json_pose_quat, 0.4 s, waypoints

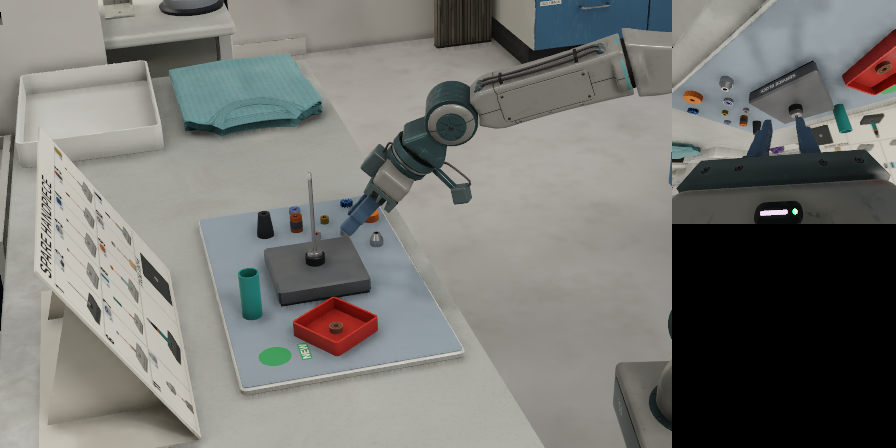R 573 -75 103, 62 -15 -77, 24 97 1, 33. Base. Camera 529 1363 852, 4 -88 -47, -100 -2 -5
{"arm": {"position": [0.573, -0.075, 0.103], "rotation": [0.339, 0.112, 0.933, -0.038], "gripper": 0.033}, "base": [0.000, 0.000, 0.000]}

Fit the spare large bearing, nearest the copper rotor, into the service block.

{"arm": {"position": [0.634, -0.215, 0.099], "rotation": [0.338, 0.112, 0.934, -0.039]}}
